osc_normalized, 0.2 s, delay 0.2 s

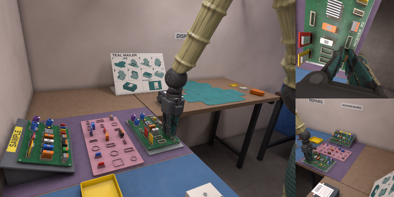R 526 -311 40, 0 0 -100, -91 -42 0, 14. Base. Camera 651 370 448, -3 -93 -37, -100 1 6

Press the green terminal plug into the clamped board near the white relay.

[0.000, 0.000, 0.000, 0.000, 0.000, 0.000, 0.53, 0.000, 0.000, 0.000]
